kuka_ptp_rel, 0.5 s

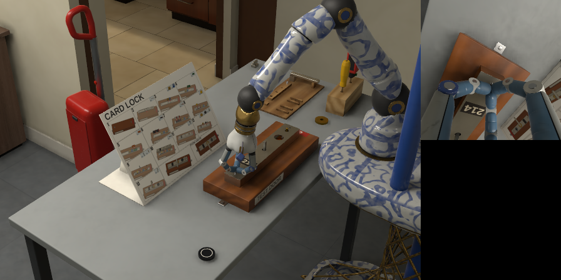R joints -40 29 13 111 -16 34 63, 359 351 88, 11 7 -99, 99 1 11, 3, tips 0 -9 133, 8 5 132, -9 5 132. Torso joints 581. Base. Camera -428 1508 1151, 50 -66 -56, -79 -61 0

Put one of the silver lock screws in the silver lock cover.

PTP_REL {A1 -0.03, A2 0.28, A3 -0.09, A4 -0.04, A5 -0.09, A6 -0.23, A7 0.03}
GRIP(0.0)
